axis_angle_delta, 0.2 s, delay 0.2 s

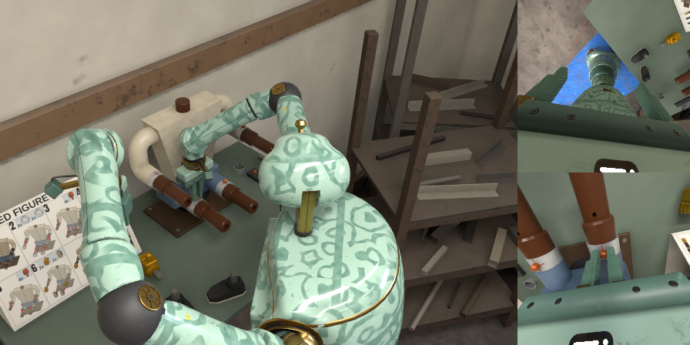R 397 -483 156, 0 0 -100, 57 82 0, 12. L 403 83 512, 0 0 -100, 0 -100 0, 110. Base. Camera 29 788 1268, 11 -78 -61, -99 -15 2

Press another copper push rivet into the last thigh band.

right position: -0.1 0.0 -0.9; rotation: -0.54 -0.84 -0.08 0.2; gripper: 0.6
left position: 0.0 0.0 0.0
base: 0.0 0.0 0.0
